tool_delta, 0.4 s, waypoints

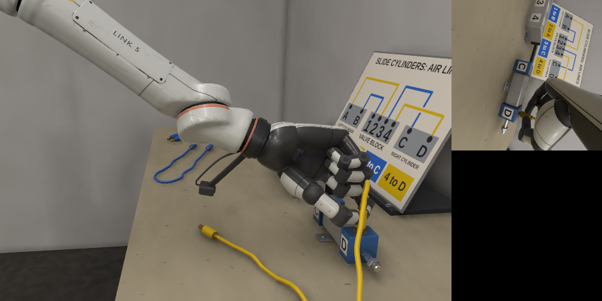R 212 264 533, 63 47 -62, 68 5 73, 0, tips 24 53 154, 26 81 157, 9 64 89, -15 62 79, -32 59 72. Base. Camera 332, 0 28 96, 100 0 0

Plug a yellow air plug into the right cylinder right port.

R513499507500499500501t504520489i505479487m500500500r500499500l501501499 B500500500
